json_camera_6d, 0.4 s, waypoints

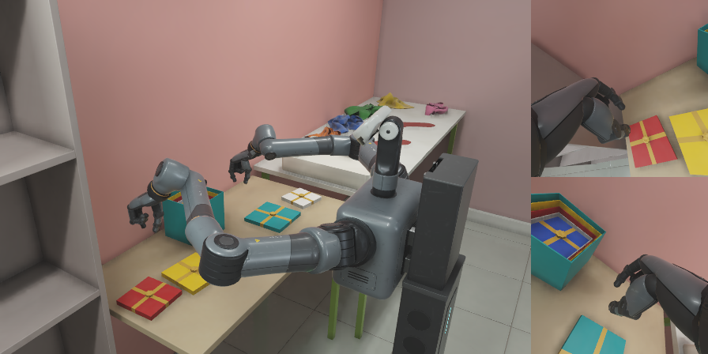R -98 8 1834, -1 91 42, -84 -23 48, 16, tips 16 24 124, 25 69 125, 6 44 75, -13 40 66. L -345 145 1371, 0 91 42, 94 15 -30, 17, tips 16 -23 123, 26 -69 125, 6 -44 74, -13 -40 66. Base. Camera 1698, 1 -91 -42
{"right": {"position": [-0.098, 0.008, 1.834], "rotation": [-0.536, 0.350, -0.768, -0.844, -0.232, 0.483], "gripper": 0.016, "thumb": [0.016, 0.024, 0.124], "index": [0.025, 0.069, 0.125], "middle": [0.006, 0.044, 0.075], "ring": [-0.013, 0.040, 0.066]}, "left": {"position": [-0.345, 0.145, 1.371], "rotation": [0.337, -0.395, 0.855, 0.941, 0.145, -0.304], "gripper": 0.017, "thumb": [0.016, -0.023, 0.123], "index": [0.026, -0.069, 0.125], "middle": [0.006, -0.044, 0.074], "ring": [-0.013, -0.040, 0.066]}, "base": [0.000, 0.000, 0.000]}

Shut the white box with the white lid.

{"right": {"position": [0.021, 0.014, 1.923], "rotation": [-0.431, 0.370, -0.823, -0.903, -0.182, 0.390], "gripper": 0.015, "thumb": [0.016, 0.023, 0.124], "index": [0.026, 0.069, 0.125], "middle": [0.006, 0.044, 0.074], "ring": [-0.013, 0.040, 0.066]}, "left": {"position": [-0.345, 0.146, 1.371], "rotation": [0.337, -0.394, 0.855, 0.942, 0.146, -0.304], "gripper": 0.017, "thumb": [0.017, -0.023, 0.123], "index": [0.025, -0.069, 0.125], "middle": [0.006, -0.044, 0.074], "ring": [-0.013, -0.040, 0.066]}, "base": [0.000, 0.000, 0.000]}
